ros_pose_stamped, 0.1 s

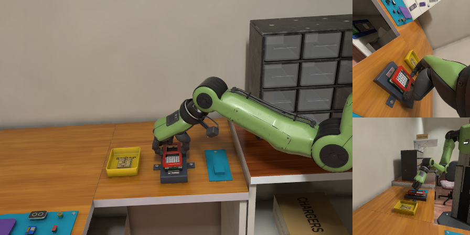R 611 -188 53, 17 -36 -92, 89 45 -1, 31, tips 14 14 124, 15 75 126, 7 44 68, -10 41 61. Base. Camera 208 530 560, 42 -79 -44, -89 -44 -6
pose: {position: {x: 0.6107, y: -0.1876, z: 0.0531}, orientation: {x: 0.514, y: 0.833, z: -0.110, w: 0.171}}
gripper: {position: 0.0307}
thumb: {thumb_x: 0.0142, thumb_y: 0.0139, thumb_z: 0.1241}
index: {index_x: 0.0155, index_y: 0.0749, index_z: 0.1256}
middle: {middle_x: 0.0065, middle_y: 0.0442, middle_z: 0.0679}
ring: {ring_x: -0.0099, ring_y: 0.0412, ring_z: 0.0606}
base: {forward: 0.0000, left: 0.0000, turn_left: 0.000}

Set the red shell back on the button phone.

pose: {position: {x: 0.6116, y: -0.1877, z: 0.0487}, orientation: {x: 0.517, y: 0.834, z: -0.118, w: 0.153}}
gripper: {position: 0.0161}
thumb: {thumb_x: 0.0143, thumb_y: 0.0189, thumb_z: 0.1236}
index: {index_x: 0.0159, index_y: 0.0703, index_z: 0.1251}
middle: {middle_x: 0.0066, middle_y: 0.0442, middle_z: 0.0679}
ring: {ring_x: -0.0098, ring_y: 0.0412, ring_z: 0.0606}
base: {forward: -0.0001, left: 0.0000, turn_left: 0.000}
